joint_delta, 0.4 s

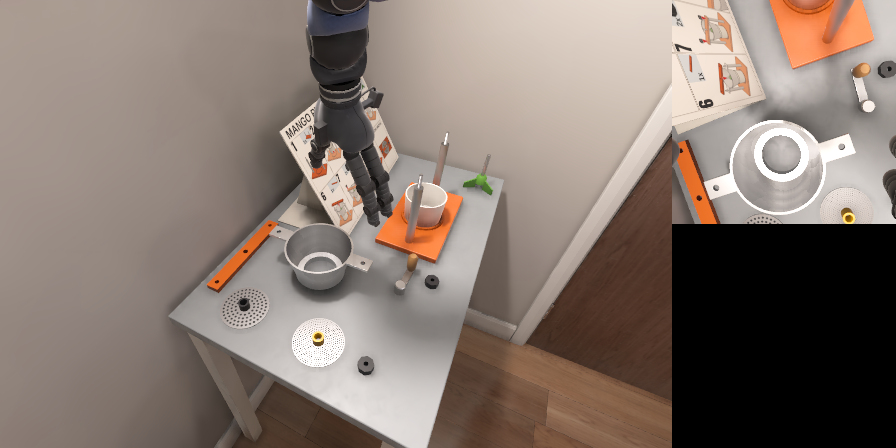R joints 120 13 -118 85 -79 22 -25, 865 -52 231, 9 -14 -99, -100 -4 -9, 152, tips 0 -92 177, 15 90 178, -15 90 178. Torso joints 561. Base. Camera 453 281 618, 59 -44 -68, -60 -80 -1

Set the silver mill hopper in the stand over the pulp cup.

R448377435344467588594500t500500500i500500500m500500500 B500500500
